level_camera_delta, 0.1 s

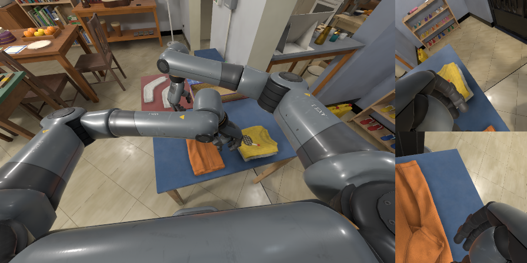R -58 447 472, 35 87 34, -62 48 -61, 27, tips 17 25 124, 25 69 125, 6 68 124, -15 69 121. L 108 449 239, -11 99 -12, -96 -14 -23, 28, tips 17 -25 124, 25 -69 125, 6 -69 124, -15 -69 121. Camera 647, 0 82 57, 100 0 0

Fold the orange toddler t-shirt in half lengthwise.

R506502499499503501501t500500500i500500500m500500500r500500500 L495502500500497499499t500499500i500500500m500500500r500499500
